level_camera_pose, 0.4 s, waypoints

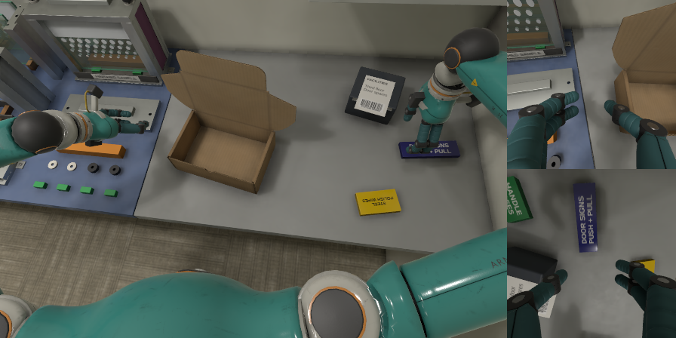R 312 619 368, -1 100 -1, -2 -1 -100, 69, tips 0 -44 145, 12 42 147, -12 42 146. L -341 590 413, 28 76 58, 93 -5 -38, 36, tips 0 27 145, 12 -26 147, -12 -26 146. Base. Camera 1505, -8 90 42, 100 8 0
R578655342499600499498499400069t500500500i500500500m500500500 L415648353528576558593495462036t500500500i500500500m500500500 B500500500

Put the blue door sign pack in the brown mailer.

R596668344500600499498499400069t500499500 Lt500499500
